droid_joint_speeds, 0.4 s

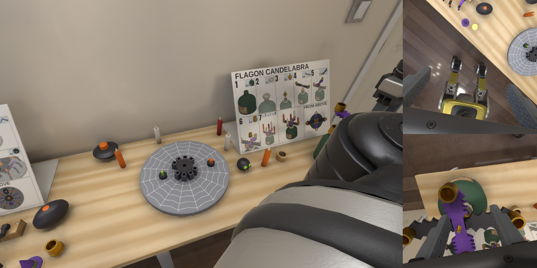R joints 91 135 -85 84 -91 95 -28, 19 -684 1007, 1 0 -100, 40 92 0, 58. L joints 151 11 -122 72 -31 100 -132, 399 64 1298, 0 0 -100, 0 -100 0, 110. Torso joints 435. Base. Head -48 41. Camera 96 -63 1316, 50 -56 -66, -74 -67 0

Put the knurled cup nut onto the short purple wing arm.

[0.05, 0.17, -0.01, 0.98, 0.07, 0.03, 0.19, 0.47, 0.00, 0.00, 0.00, 0.02, 0.00, -0.01, 0.00, 0.00, 0.004, 0.000, 0.000, 0.000, 0.00, 0.00]
